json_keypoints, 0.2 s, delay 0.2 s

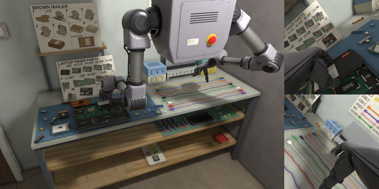R 320 -370 173, 0 0 -100, 97 25 0, 96, tips 15 -12 123, 26 105 124, 5 106 125, -16 106 122, -40 102 103. L 423 291 67, 0 -1 -100, -100 -1 0, 48, tips 15 -15 124, 23 -78 125, 5 -78 126, -14 -78 121, -33 -72 109. Base. Camera -734 506 814, 80 -32 -52, -37 -93 0
{"right": {"points": [319.5, -370.7, 292.6, 263.4, -384.6, 172.5, 375.8, -356.0, 172.7], "thumb": [15.0, -12.0, 123.1], "index": [25.9, 105.5, 124.4], "middle": [5.0, 106.3, 125.3], "ring": [-16.1, 106.2, 121.7], "little": [-39.7, 102.0, 103.2]}, "left": {"points": [422.5, 292.4, 186.5, 388.9, 290.5, 66.4, 457.1, 291.5, 66.7], "thumb": [14.9, -14.8, 124.3], "index": [23.3, -77.8, 125.3], "middle": [5.0, -78.2, 125.6], "ring": [-13.6, -78.5, 121.4], "little": [-33.3, -72.1, 109.4]}, "base": [0.0, 0.0, 0.000]}

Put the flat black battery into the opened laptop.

{"right": {"points": [319.6, -370.3, 292.6, 263.6, -384.4, 172.4, 376.1, -355.8, 172.7], "thumb": [15.0, -11.9, 123.1], "index": [25.9, 105.4, 124.4], "middle": [5.0, 106.2, 125.3], "ring": [-16.1, 106.2, 121.8]}, "left": {"points": [332.4, 306.5, 182.7, 305.3, 303.9, 62.8, 358.8, 302.9, 62.7], "thumb": [17.2, -44.1, 118.2], "index": [22.3, -62.2, 122.2], "middle": [5.0, -68.6, 123.6], "ring": [-13.6, -74.7, 120.8], "little": [-33.7, -71.9, 109.4]}}
